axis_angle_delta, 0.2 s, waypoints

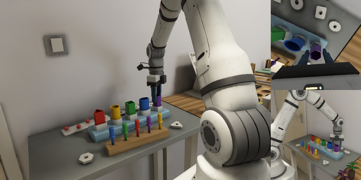R 528 -203 97, 0 0 -100, 42 -91 0, 47. Base. Camera -94 346 409, 79 -54 -31, -58 -81 -6

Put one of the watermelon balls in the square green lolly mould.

position: 0.0 0.0 1.1; rotation: 0.49 -0.84 0.25 0.1
